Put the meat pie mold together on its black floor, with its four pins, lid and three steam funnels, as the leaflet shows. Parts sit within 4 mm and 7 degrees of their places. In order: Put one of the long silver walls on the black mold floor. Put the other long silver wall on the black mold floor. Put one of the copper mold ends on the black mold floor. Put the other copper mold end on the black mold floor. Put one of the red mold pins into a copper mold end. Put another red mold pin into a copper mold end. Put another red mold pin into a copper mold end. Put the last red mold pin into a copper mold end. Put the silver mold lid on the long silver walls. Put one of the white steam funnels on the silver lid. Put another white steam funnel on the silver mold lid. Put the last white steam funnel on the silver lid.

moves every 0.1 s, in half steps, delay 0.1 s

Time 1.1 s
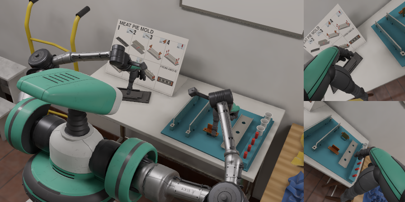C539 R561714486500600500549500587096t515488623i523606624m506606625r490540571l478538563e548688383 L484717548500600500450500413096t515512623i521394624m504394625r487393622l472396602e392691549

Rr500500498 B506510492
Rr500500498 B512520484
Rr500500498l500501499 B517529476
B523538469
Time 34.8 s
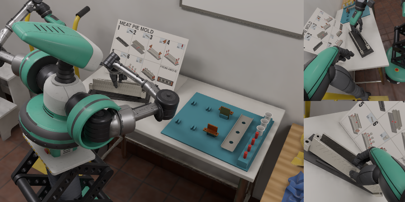C539 R457753596499600494520506598001t516545623i523562625m505561624r490543556l478542551e514716515 L383717637494597476403500522096t515512623i521394624m504394625r487393622l472396602e320708597

R508516505518488496500
R508516505516490497500
R504512502510494499500
R502508500t500509496i499494498m501497499
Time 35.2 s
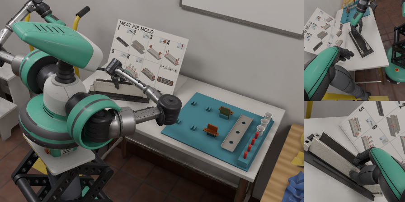C539 R459757598501600506512494599001t516545623i523562625m505561624r490543556l478542551e516719511 L383717637494597476403500522096t515512623i521394624m504394625r487393622l472396602e320708597

R500506500
R500506500
R500504496
R499500492
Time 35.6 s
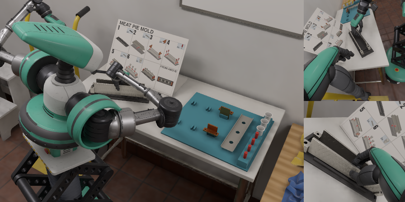C539 R459759598501600508511492599001t516546622i523561625m507561624r490543556l478542551e516721509 L383717637494597476403500522096t515512623i521394624m504394625r487393622l472396602e320708597

R497498490
R497500492
R500500496500500498500
R498502498500500496500
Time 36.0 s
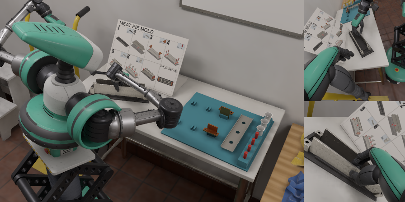C539 R458759596501600508511492599001t516546622i523561625m507561624r490543556l478542551e517721509 L383717637494597476403500522096t515512623i521394624m504394625r487393622l472396602e320708597

R496502498500500496500
R494500499
R494496501
R496498500
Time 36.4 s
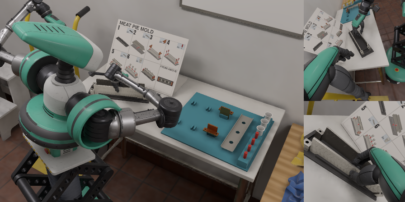C539 R458760596503600507511492599001t516546622i523561625m507561624r490543556l478542551e516721510 L383717637494597476403500522096t515512623i521394624m504394625r487393622l472396602e320708597

R500502500500500502500
R502506502500500504500
R502506502500500504500
R502506500
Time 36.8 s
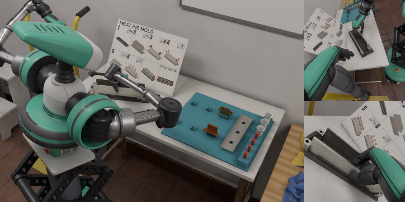C539 R457760596502600507511492599001t516546622i523561625m507561624r490543556l478542551e516721509 L383717637494597476403500522096t515512623i521394624m504394625r487393622l472396602e320708597

hold
R502502500
hold
hold
R502504500t500504498i500497499m500498499
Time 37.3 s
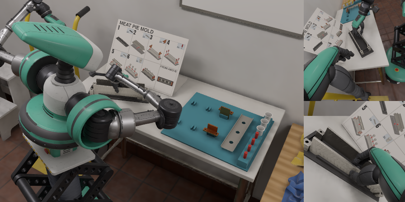C539 R458761597501600508511492599001t516546622i523561625m507561624r490543556l478542551e516722509 L383717637494597476403500522096t515512623i521394624m504394625r487393622l472396602e320708597

Rt500501500i500500501m500499500
Rt500499500i500501500m500501500
Rt500498500i500502500m500502500
Rt500498500i500502499m500503500
Rt500497500i500503500m500503500
